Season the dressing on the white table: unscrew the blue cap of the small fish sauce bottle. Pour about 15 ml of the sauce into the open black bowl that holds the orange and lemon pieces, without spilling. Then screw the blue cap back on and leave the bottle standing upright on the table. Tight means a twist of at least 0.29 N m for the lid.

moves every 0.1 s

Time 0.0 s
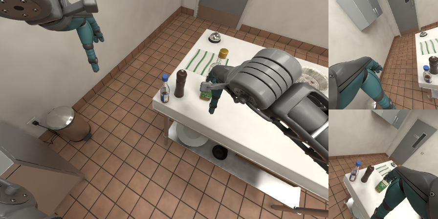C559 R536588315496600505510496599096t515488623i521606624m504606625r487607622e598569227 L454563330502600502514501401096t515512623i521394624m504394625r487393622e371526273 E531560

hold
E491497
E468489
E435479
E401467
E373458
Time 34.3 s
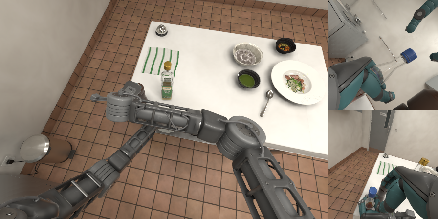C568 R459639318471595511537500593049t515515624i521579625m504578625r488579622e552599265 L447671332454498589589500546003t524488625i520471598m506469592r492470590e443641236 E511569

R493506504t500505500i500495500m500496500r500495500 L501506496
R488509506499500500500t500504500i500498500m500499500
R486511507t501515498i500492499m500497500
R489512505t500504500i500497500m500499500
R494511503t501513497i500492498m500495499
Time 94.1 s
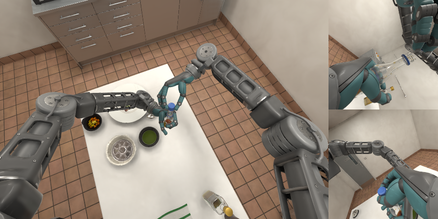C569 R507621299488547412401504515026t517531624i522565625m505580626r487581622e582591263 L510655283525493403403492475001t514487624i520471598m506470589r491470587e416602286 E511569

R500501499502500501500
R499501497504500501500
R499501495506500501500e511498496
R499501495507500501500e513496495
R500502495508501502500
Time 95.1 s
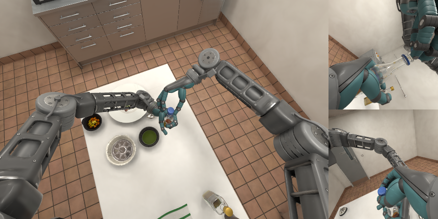C569 R506624296486561422401497516026t517531624i522565625m505580626r487581622e590591260 L510655283525493403403492475001t514487624i520471598m506470589r491470587e416602286 E511569

hold
hold
hold
R499501500
R499502501
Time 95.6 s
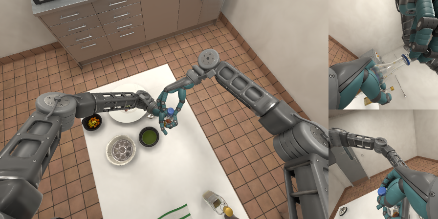C569 R506625296486561422401497516026t517531624i522565625m505580626r487581622e590591260 L510655283525493403403492475001t514487624i520471598m506470589r491470587e416602286 E511569

R499504500
R500504500
R500505500
R500505500
R500505500
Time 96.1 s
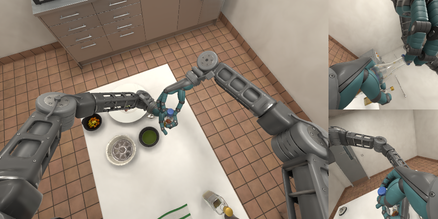C569 R506628296486561422401497516026t517531624i522565625m505580626r487581622e589592260 L510655283525493403403492475001t514487624i520471598m506470589r491470587e416602286 E511569

R500504500
R500504500
R500504500
R500504500
R500503500
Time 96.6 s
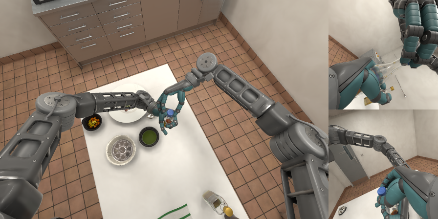C569 R506630296486561422401497516026t517531624i522565625m505580626r487581622e588593259 L510655283525493403403492475001t514487624i520471598m506470589r491470587e416602286 E511569

R500502500
R500502500
hold
hold
Le501496503
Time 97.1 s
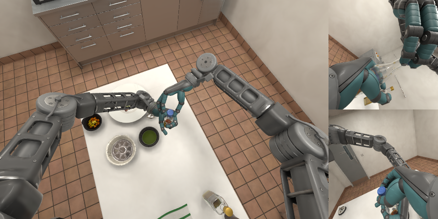C569 R506630296486561422401497516026t517531624i522565625m505580626r487581622e588594259 L510655283525492404403492476001t514487624i520471598m506470589r491470587e416602286 E511569

Le504491506
Le507486509
Le510484510
R500501500 Le511484510
Le511484509
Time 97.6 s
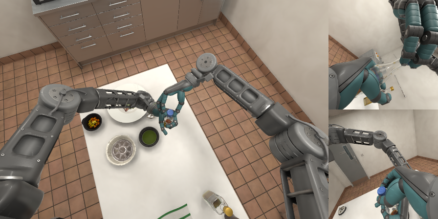C569 R506630296486561422401497516026t518531624i522565625m505580626r487581622e588593260 L510655283525492404403492475001t514487624i520471598m506470589r491470586e420597289 E511569

Le511485508
R501501500500503500500 L502499501501496500500
R502501500500507500500 L503499502501491501500e491493502
R502501499500511500500 L504499502501486501500
R503501499500513500500 L505499503501482501500
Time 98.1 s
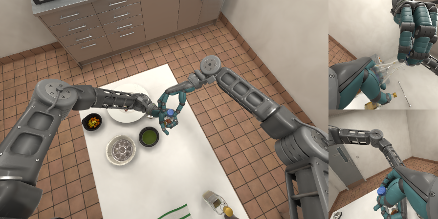C569 R506630296477561424404497526026t518531624i522565625m505580626r487581622e592594257 L511655284538493408408492462001t514487624i520471598m506470589r491470586e419593291 E511569

R503502499499515500500e523500486 L505499504501480501500
R503502499499515500500 L504500504501480501500
R503501500499515499500 L504499506502480501500
R503502499499515499500 L504500505502480501500
R503502499499515500500 L504500506501480501500
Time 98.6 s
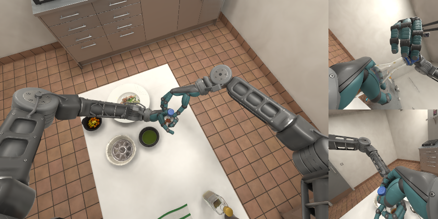C569 R506630296461560430412498548026t517531624i522565625m505580626r487581622e603594250 L515655286565494424424492435001t514487624i520471598m506470589r491470586e405595286 E511569

R504502499500515500500 L504499506501480500500
R503502499500515500500 L503499506502480500500
R503502498499515500500 L502499506502480501500
R503502499499515500500 L501500506501480501500e481520475
R503502499499515499500 L501500506501480500500e484522473
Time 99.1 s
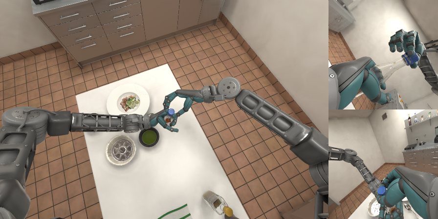C569 R507630296443559443429498570026t517532624i522565625m505580626r487581622e611594241 L517655291589496454454493412001t514487624i520471598m506470589r491470586e394604275 E511569

R503502499499515499500 L501500507501479500500e487525470
R503502498499516499500 L500499507501479501500e489527467
R503502499500516500500 L500499507501480501500
R502502498500515500500 L499499507501480500500
R502502499499515500500 L499499507501479500500
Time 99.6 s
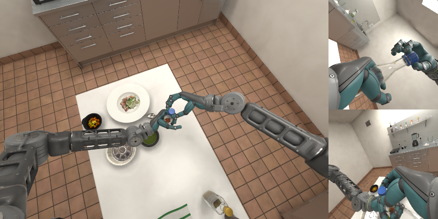C569 R507630296430559460449499586026t517532624i522565625m505580626r487581622e618591234 L518655295599496487487494401001t514487624i520471598m506471589r491470586e390617259 E511569

R502502498499515499500e511482494 L499500506501479500500
R502502499499515499500 L498500507501480500500
R502501499499515499500 L498499507501480500500
R502501498499514500500 L497500506501481501500
R501501497499513500500 L497500505500482501500
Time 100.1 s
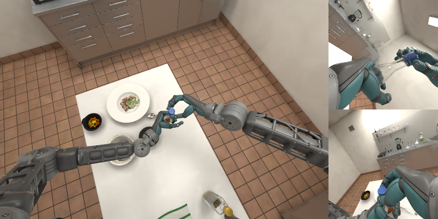C569 R507631297423559477472501596026t517532624i522566625m505580626r487581622e623581233 L518655300598497521521496402001t514487624i520471597m506471589r491470586e394627247 E511569

R500501497499513500500e503517485 L496500506500482500500e514513487
R499501497499514500500 L496499505500481500500e517514487
R500501497499515500500 L496500505501480500500e520515486
R501501498500516500500 L496500505500480500500
R501501499500516500500 L496499505500481499500
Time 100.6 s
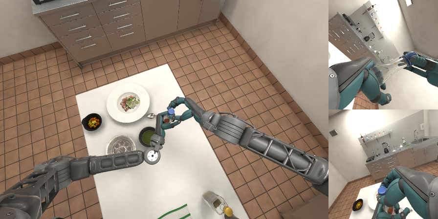C569 R507631296419559497497501600026t517532624i522566625m505580626r487581622e623594224 L515655304585497553553498415001t514487624i520472597m506471589r491469586e403635240 E511569

R500501498499516500500 L495499505500481499500
R500501498499515499500 L495499505500481500500
R500501498499515499500 L495500504500480500500r500500495
R499501498500515500500 L494500504500480499500r500501494
R499500498500516500500 L494499503500481499500r500501493e528508492
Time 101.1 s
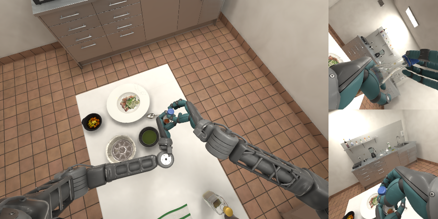C569 R506631296421559517522502597026t518532624i522566625m505580626r487581622e618607219 L511655307561496579579499439001t513487624i520472597m506471589r491469586e417641232 E511569

R499500498500514500500 L495499503499483499500r501502492e525505494
R500500498500512500500 L496499503499486499500r501503491e522504495
R500500499500508500500 L497500502499490499500r502503490e515502496
R500500499
hold
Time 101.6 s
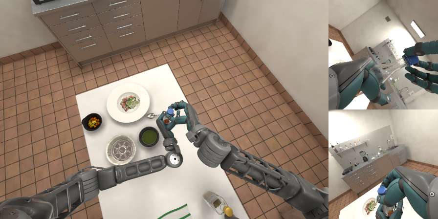C569 R506631296424559527536503593026t518532624i522566625m505580626r487581622e613614217 L509655308545496589589500455001t513488624i520472597m506471589r491470585e427643230 E511569

hold
Rt504522492i498476491m499499500r500502500
Rt502511497i499488497m500499500r500501500
Rt500499500i501500500m500501500r500499500
Rt500497500i500502500m501503500r500501500
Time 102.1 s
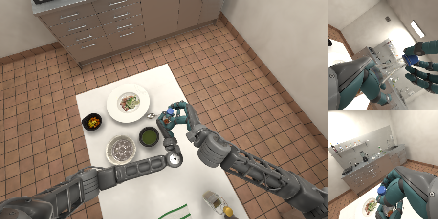C569 R506631296424559528536503593028t518531624i523568626m505580626r487582622e613614217 L509655308545496589589500455001t514488624i520472597m506471589r491470585e427643230 E511569

Rt500496500i500504499m500506500r500504500
Rt499486500i499510499m500508500r500508500
Rt498487500i499510499m499503499r500503500
Ri499508500m499497500r500498500
Rt498495500i499502500m499492500r500493500
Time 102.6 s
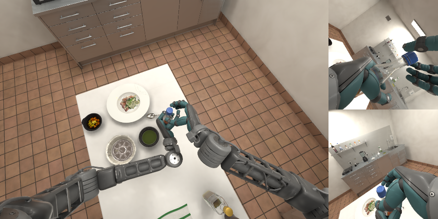C569 R506631296424559528536503593050t517517624i521580625m504584625r487586622e613614217 L509655308546496589589499454001t514487624i520472597m506471589r491470585e426643230 E511569

Ri500499500r500492500
hold
hold
R505491498500499499500t499498500r500500499
R510483497500497497500e513482504
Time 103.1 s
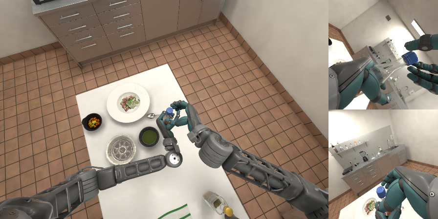C569 R507629296425560527535502594049t515515624i521579625m504579626r487579622e614613217 L509655308546496589589499454001t514487624i520472597m506471589r491470585e426643230 E511569

R511483499500493493500r500501500
R507488501500490490500
R502492502500487488500i500501500
R501494503500487487500
R501496504500487487500
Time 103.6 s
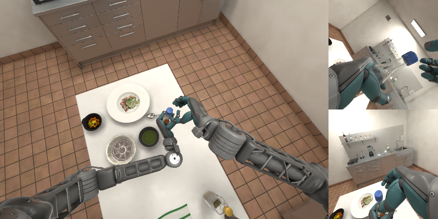C569 R510624296434574514517497599050t515514624i521579625m504579626r487580622e619602223 L509655308546496589589498454001t514487624i520472597m506471589r491470585e426643230 E511569

R500497503499487488500
R500497503499487488500
R500496503500487488500
R499497503500487488500
R499497503500487487500
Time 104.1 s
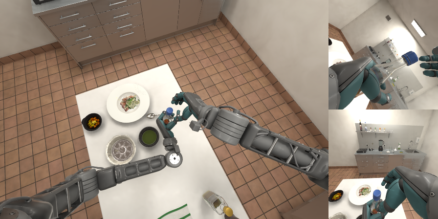C569 R510623297450586499493497600050t515514624i521580625m504579626r487580622e619594231 L509655308546496589589498454001t514487624i520472597m506471589r491470585e426643230 E511569

R499498503500487487500
R499498503500488488500e495484517
R499498502500489490500
R499498502500491492500
R499499501500494494500
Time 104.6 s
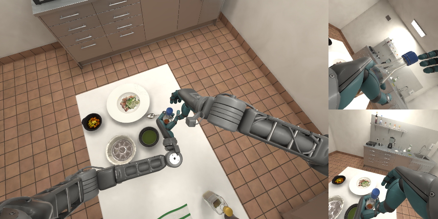C569 R511623297467594492474500597050t515514624i521580625m504579626r487580622e616587239 L509655308546496589589498454001t514487624i520472597m506471589r491470585e426643230 E511569

R499499501500496495500
hold
R500500500500499499500
hold
hold
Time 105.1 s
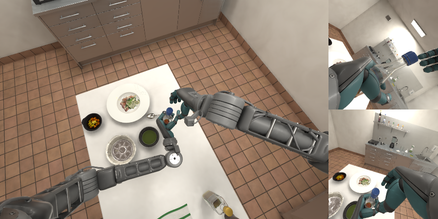C569 R511623297471595491471500596050t515514624i521580625m504579626r487580622e615586241 L509655308546496589589498454001t514487624i520472597m506471589r491470585e426643230 E511569

R497504501499500502500t500505500i500495500m500495499r500495500
R494508503499500503500
R491512503498500504500t500505500m500495500r500495500
R490514503498500505500t500504500m500499500
R493514502t501515497i499493499m500496499
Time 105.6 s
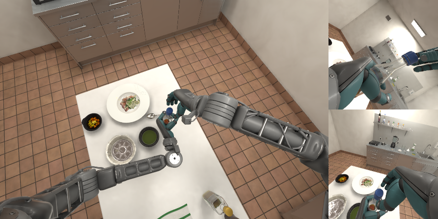C569 R507628299465593488471501596039t515520624i521575625m504574625r487574622e614590241 L509655308546496589589498454001t514487624i520472597m506471589r491470585e426643230 E511569

R495511500499500502500t500504500i500498500m500499500
R497506500t501512497i500492499m500496499
R498504500t500492502i500502501m500502501
Rt500493501
R499501500t499490502
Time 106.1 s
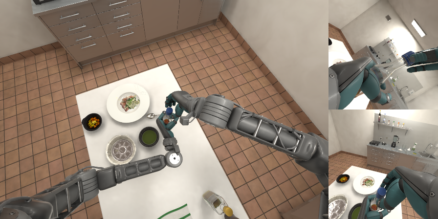C569 R506630299464593488471501596036t515522624i521572625m504573625r487574622e613592241 L509655308546496589589498454001t515487624i520472597m506471589r491470585e426643230 E511569

Rt500496500i500502500
Rt500499500
Rt500501500
hold
Rt500506500i500495500m500495500r500494500
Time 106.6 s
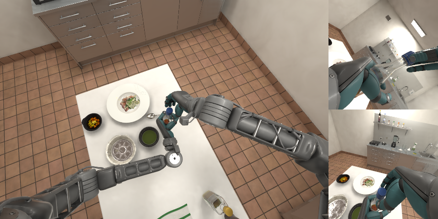C569 R505630298464593488471502596038t515520625i521573625m504573625r487574622e613592241 L509655308546496589589498454001t515487624i520472597m506471589r491470585e426643230 E511569

hold
Rt500506500i500495500m500495500r500494500
Rt500505500i500495500m500495500r500494500
Rt500504500i500495500m500495500r500494500
Rt500505500i500495500m500495500r500494500
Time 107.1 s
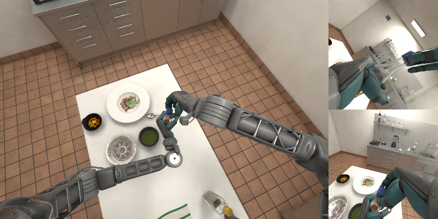C569 R505630298464593488471501596024t515527625i521566626m504565625r487564622e613592241 L509655308546496589589498454001t515487624i520472597m506471589r491470585e426643230 E511569

Rt500500499i500500499m500495500r500494500
Ri500501500m500495500r500494500
Rt500502500i500498500m500499500r500497500
Rt501518496i500490498m500497498
Rt503530490i499483495m500494496
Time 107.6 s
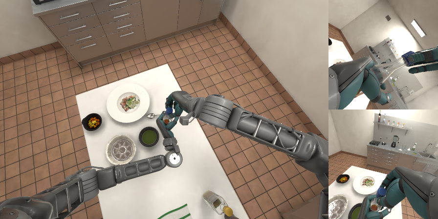C569 R505630298464593488471501596020t515528625i521565626m504562625r487558622e613592241 L509655308546496589589498454001t515487624i520472597m506471589r491470585e426643230 E511569

Rt502527491i499485495
Rt503529489i499482494m500492497
R500500500
Rt503529488i499481493
Rt504530488m501492497
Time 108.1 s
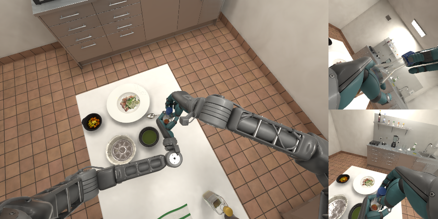C569 R505630298464593488471501596019t515530624i520565626m503562625r487558622e613592241 L509655308546496589589498454001t515487624i520472597m506471589r491470585e426643230 E511569

Ri499480493
R500500500500501500500t504531487i500479492m501491496
R500500500500507500500t504532486
R500500499499514499500i500478492
R500500499499518499500t504533486
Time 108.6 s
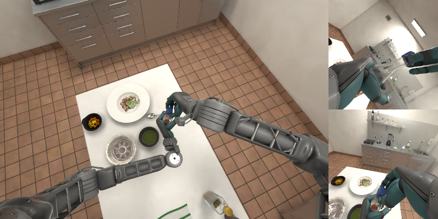C569 R506630298463593492483503599018t513531624i522565626m504562625r487558622e612593241 L509655308546496589589498454001t515487624i520472597m506471589r491470585e426643230 E511569

R500500499499519499500t506536483i498476490m501489495e492506506
R500500499499519499500t507536483i497476490
R500500500499519499500
R499500499499519499500t510536483i498475490m500487495
R500500499499519499500
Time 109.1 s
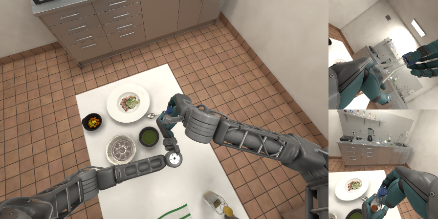C569 R505630298463593502517504599018t510532623i520565626m504563626r487558622e607597244 L509655308547496588588499453001t515487624i520472597m506471588r492470585e426643230 E511569

R500500499499519499500
R500500499499518499500
Rt515536483m501486493
R500500500500505500500
hold
